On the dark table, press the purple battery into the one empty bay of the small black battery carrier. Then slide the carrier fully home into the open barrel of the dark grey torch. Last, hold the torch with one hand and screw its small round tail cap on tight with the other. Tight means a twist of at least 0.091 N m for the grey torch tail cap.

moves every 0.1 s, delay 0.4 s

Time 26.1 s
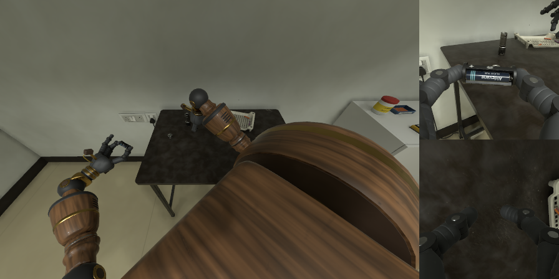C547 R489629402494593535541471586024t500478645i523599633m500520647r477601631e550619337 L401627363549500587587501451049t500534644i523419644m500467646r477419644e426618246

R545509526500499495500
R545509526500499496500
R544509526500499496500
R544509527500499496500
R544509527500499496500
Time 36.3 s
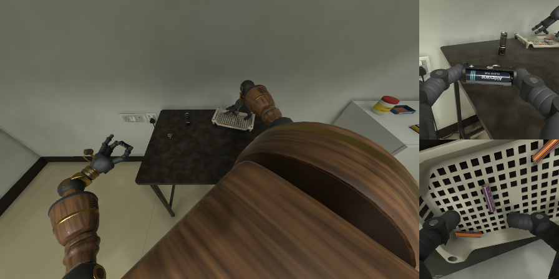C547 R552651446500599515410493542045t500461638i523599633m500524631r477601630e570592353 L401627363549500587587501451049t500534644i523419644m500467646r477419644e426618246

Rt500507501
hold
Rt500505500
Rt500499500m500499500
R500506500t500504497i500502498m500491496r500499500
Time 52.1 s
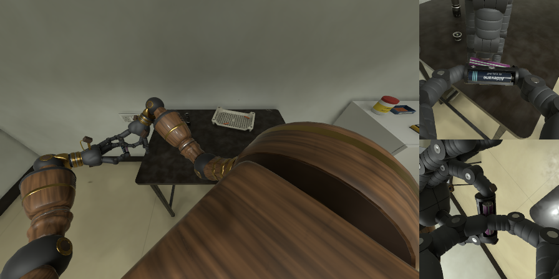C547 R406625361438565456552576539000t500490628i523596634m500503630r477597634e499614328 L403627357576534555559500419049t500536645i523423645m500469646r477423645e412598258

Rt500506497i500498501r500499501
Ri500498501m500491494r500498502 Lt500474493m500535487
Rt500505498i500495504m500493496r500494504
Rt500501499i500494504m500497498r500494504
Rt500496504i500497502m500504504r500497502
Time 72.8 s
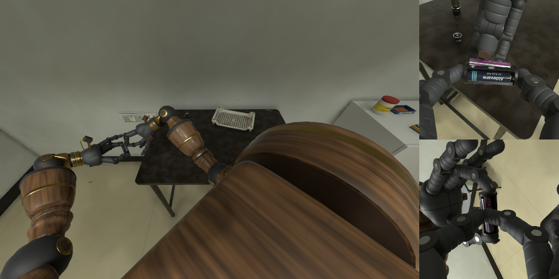C547 R409624362419550469541586531000t500486641i523576646m500499642r477576646e512624322 L403627357576534555559500419049t500535644i523423645m500469647r477423645e412598258

R497502497t500527486i500507496m500466474r500507497
R497501497t500526485i500498501m500467472r500498501
R498501498t500519490i500493504m500476482r500493504
Rt500513493i500493504m500484489r500493504
Rt500506497i500493503m500492496r500493503
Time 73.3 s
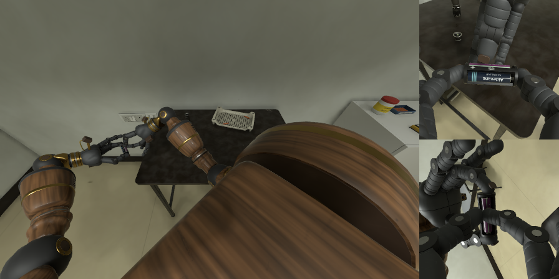C547 R408625361419550469541586531000t500486642i523585642m500498641r477585641e511624322 L403627357576534555559500419049t500535644i523423645m500469647r477423645e412598257

Rt500499500i500493503m500501501r500493503
R499501499t500494502i500494502m500509505
Ri500502499r500502499
Ri500509496r500508496
Rt500505498i500513494m500500501r500512494
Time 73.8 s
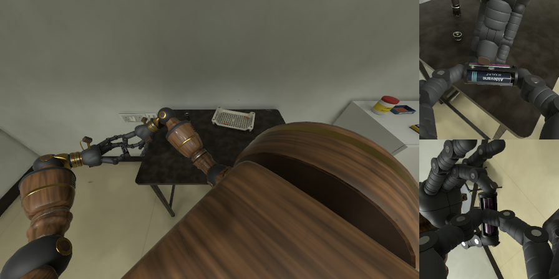C547 R407625361419550469541586531000t500486641i523577645m500498641r477578645e511625321 L403627357576534555559500419049t500535644i523423645m500468647r477423645e412598258

Rt500519492i500511494m500483489r500510494
Rt500530484i500504498m500469475r500504498
Rt500525486i500495502m500473478r500494503
Rt500518491i500493504m500480486
Rt500511494i500493504m500488492r500493504
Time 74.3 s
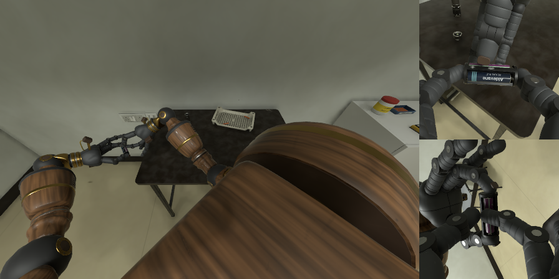C547 R407625361419550469541586531000t500483642i523584642m500498641r477584642e511625321 L403627357576534555559500419049t500535644i523423645m500468647r477423645e412598258

R498501498t500505497i500493503m500496498r500493503
Rt500498500i500493503m500505503r500493503
R501499500t500495502i500496502m500510506r500496502
R503498501i500504498r500504498
R504498503t500497501i500509495r500510495
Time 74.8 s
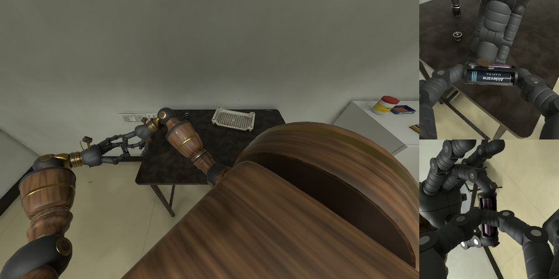C547 R407625361419550469541586531000t500485642i523580644m500497640r477579645e511625321 L403627357576534555559500419049t500535644i523423645m500468647r477423645e412598258

R506497503t500510496i500512494m500492496r500513493
R508495502t500523489i500508496m500475482r500509495
R507495501t500530483i500501499m500464469r500501499
R504497501t500524486i500495503m500470475r500494503
Rt500517491i500493504m500477483r500493504
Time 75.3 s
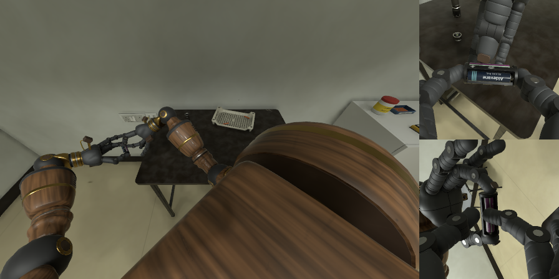C547 R408624362419550469541586531003t500481643i523581644m500502643r477580644e512624322 L403627357576534555559500419049t500535644i523423645m500468647r477423645e412598258

Rt500511494i500493503m500485490r500493503
Rt500504498i500493503m500493496r500493503
Rt500498500i500493503m500502501r500493503
Rt500494502i500493503m500509504r500494502
Rt500494502i500503499r500503499
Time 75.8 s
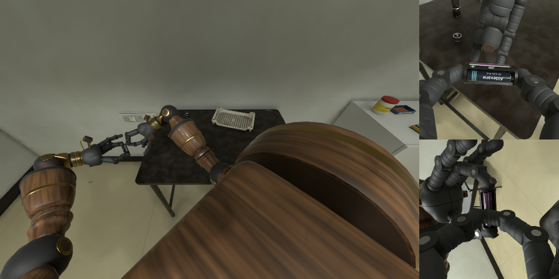C547 R411623362419550469541586531000t500487641i523581644m500498641r477581644e514625323 L403627357576534555559500419049t500535644i523423645m500468647r477423645e412598258

Rt500502500i500511495m500498499r500511495
Rt500517493i500513494m500476485r500513494
Rt500529484i500507496m500462469r500507497
Ri500498500m500468474r500498501
Rt500518490i500493504m500476482r500493503
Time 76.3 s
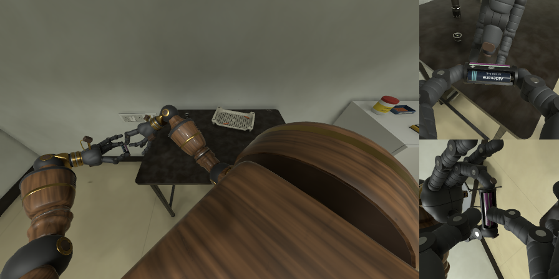C547 R411623362419550469541586531006t500482643i523575647m500505644r477575646e514625323 L403627357576534555559500419049t500535644i523423645m500468647r477423645e412598258

Rt500511494i500493503m500484490r500493503
Rt500505498i500493503m500492496r500493503
Rt500499500i500493503m500501501r500493503
Rt500494502i500493503m500509504r500494503
Rt500494502i500503499m500508504r500503499
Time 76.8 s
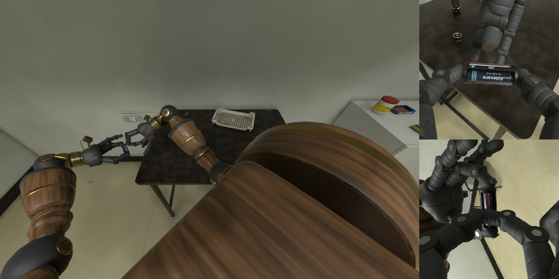C547 R411623362419550469541586531000t500487641i523580644m500498641r477580644e514625323 L403627357576534555559500419049t500535644i523423645m500468647r477423645e412598258

Rt500498500i500511495m500502501r500510496
Rt500513494i500514493m500480488r500513494
Rt500526486i500509495m500464472r500508496
Rt500528484i500501499m500465470r500501499
Rt500521489i500493503m500473479r500493503
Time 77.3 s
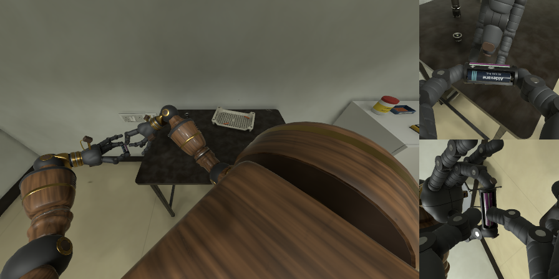C547 R411623362419550469541586531006t500482643i523574647m500505644r477575646e514625323 L403627357576534555559500419049t500535644i523423645m500468647r477423645e412598258

Rt500515493m500480487
Rt500508496i500493503m500488493r500493503
Rt500502499i500493503m500496498r500493503
Rt500495502i500493503m500505503r500493503
Rt500494502i500498501m500508504r500498501
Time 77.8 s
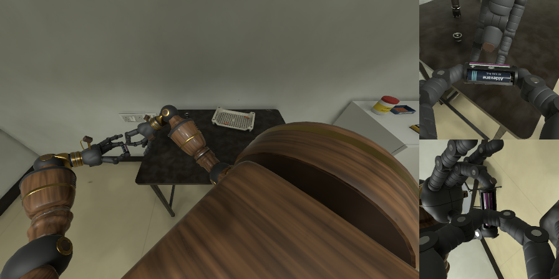C547 R411623362419550469541586531000t500487640i523581643m500498641r477581643e514624323 L403627357576534555559500419049t500535644i523423645m500468647r477423645e412598258

Ri500507497r500507497
Rt500506498i500513494m500491495r500513494
R501500499t500518492i500511495m500474483r500512494
R504500495504507502500t500515494i500509495m500480488r500510495
R508500488509517504500t500499500i500513492m500506500r500511493
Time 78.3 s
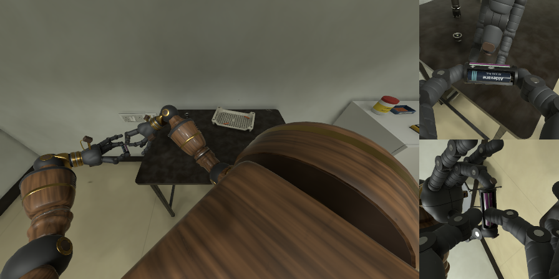C547 R411623362419550469541586531004t500483642i523573647m500504644r477573647e514624323 L403627357576534555559500419049t500535644i523423645m500468647r477423645e412598258

R511499483512522505500t500487503i500516490m500525506r500513491
R511497482512522506500t500483503i500512492m500530506r500512491
R508498486510518505500t500486503i500509493m500523505
R505500492506511503500t500493501i500504496m500511501r500505496
R502500497503506501500t500498501m500503500r500504497
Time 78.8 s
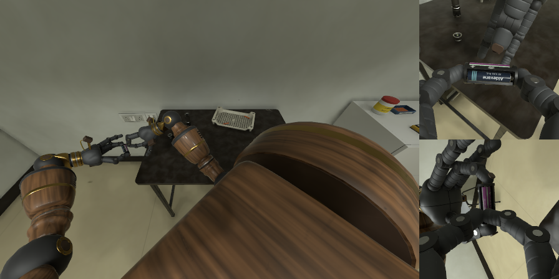C547 R413623359414549487543584532000t500486641i523591638m500501641r477590638e518629316 L403627357576534555559500419049t500535644i523423645m500468647r477423645e412597257

R501500500t500500501m500500499
Rt500501501m500499500r500501499
Rt500502500
Rm500499500
Rm500499500
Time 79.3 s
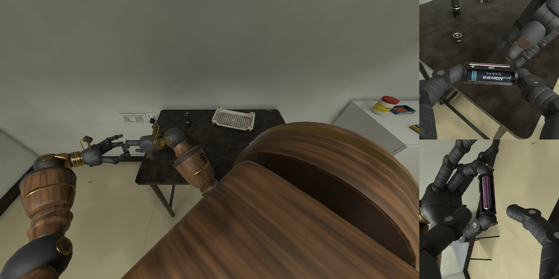C547 R416622355411544514546583532038t500471644i523602630m500527647r477602629e521637293 L403627357576534555559500419049t500535644i523423645m500468647r477423645e412598258

Rm500499500
R497501499t500501500m500499500
R490504498498500499500m500499500
R486506498t500501500m500499500
R487506498499500499500
R490505498
R492504499
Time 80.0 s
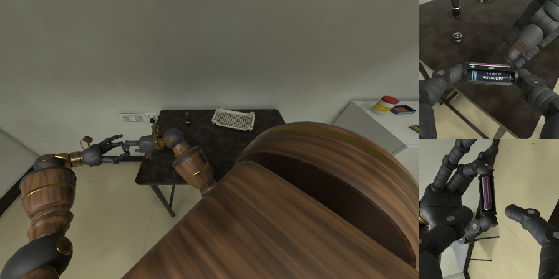C547 R415623355411544514546583532034t500473645i523602629m500525647r477602629e520637293 L403627357576534555559500419049t500535644i523423645m500468647r477423645e412598258

R494503500
hold
hold
hold
Rt500508500m500495500
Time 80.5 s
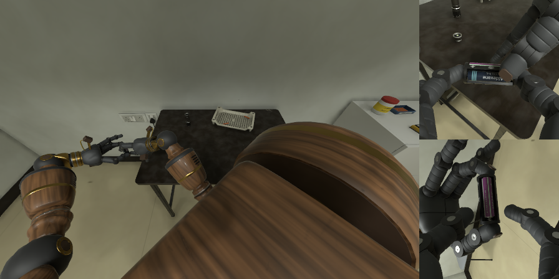C547 R409626354412545513547583530033t500474645i523602629m500524647r477602629e514636291 L403627357576534555559500419049t500535644i523423645m500468647r477423645e412598258

Rt500510500
Rt500504500m500495500
Rt500505500m500495500
Rt500499500m500495500
Rt500502500i500500501m500497499r500500501
Rt500507498i500498502m500490496r500497503
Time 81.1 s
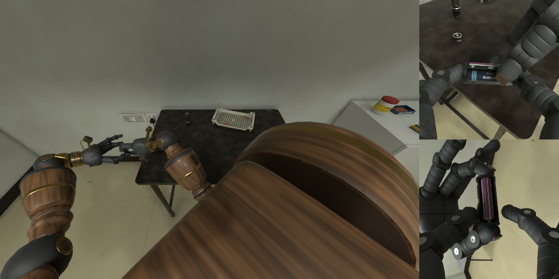C547 R408626355412546513547583530023t500480645i523602629m500521647r477602629e514635290 L403627357576534555559500419049t500535644i523423645m500468647r477423645e412598258

Rt500513495i500495504m500482492r500494505
Rt500516493i500494505m500479490r500494505
Ri500494505r500494505
Rt500516494i500494505m500479491r500494505
Rt500515494i500493505r500493505
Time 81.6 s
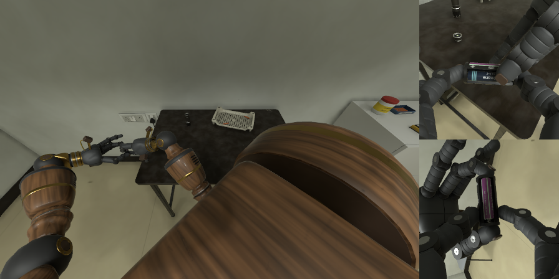C547 R408626355412546513547583530017t500482645i523602630m500516646r477601630e514635290 L403627357576534555559500419049t500535644i523423645m500468647r477423645e412598258

Ri500493504r500493505
Ri500493504r500493504
Ri500493504r500494504 Lt500478495m500531489
Ri500493504r500495503 Lt500489498m500517496
Ri500493504r500495503 Lt500499500m500501500
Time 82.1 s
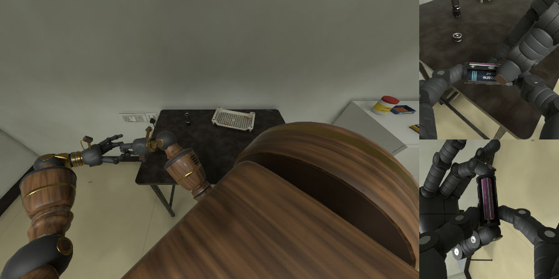C547 R408626355412545513547583530014t500483644i523592637m500515646r477592638e514635290 L403627357576534555559500419049t500535644i523423645m500468647r477423645e412598258

Ri500493503r500498501 Lt500501500m500499500
Lt500503500m500498500
Ri500497502r500499500 Lt500503500m500497500
Lt500507500i500493497m500492500r500493497
Rr500498501 Li500486492r500486492
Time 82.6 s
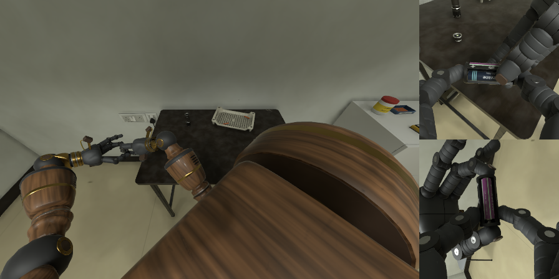C547 R408626355412546513547583530014t500483644i523582643m500515646r477584643e514635290 L403627357576534555559500419052t500537645i523423645m500467647r477423645e412598258

Rr500497501 Lt500503500i500486492m500495500r500486492
Li500487491r500487491
Li500489492r500489492
Rr500498501 Li500491494r500491494
hold
L496498497i500496497r500496497
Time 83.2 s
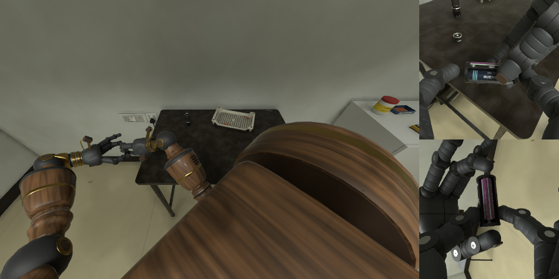C547 R409626355412546513547583530014t500483644i523578645m500515646r477581644e514635290 L403627357576534555559500419066t500543645i523412639m500459647r477412639e412598258

L488494491i500498498r500498498
L481490485
L476489482i500498498r500498498
L479491484i500497497r500497497
L487493490
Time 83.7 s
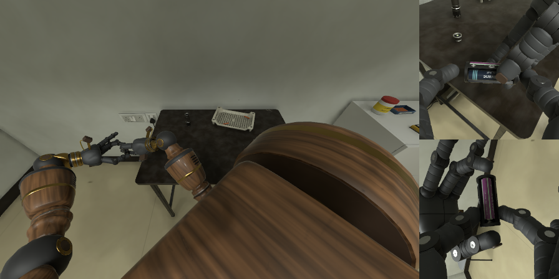C547 R409626354412546513547583530014t500483644i523578645m500515646r477578645e514635290 L403627357576534555559500419066t500543645i523399631m500459647r477399631e411598257

L494496495
hold
L500499500
R500499500
R500499500
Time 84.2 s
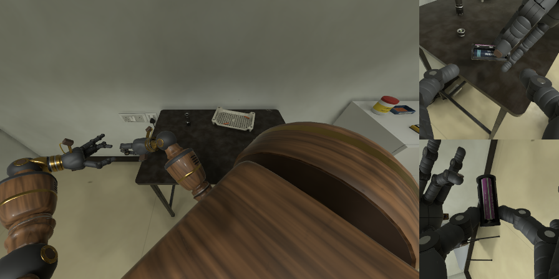C547 R409626355412546513547583530014t500483644i523578645m500515646r477578645e514635290 L393622349576534555559500419066t500543645i523400631m500459647r477400631e406597253

R507496501502499499500
R521491504506498498500
R527490509514495496500
R523493514523492494500
R517496518527491492500
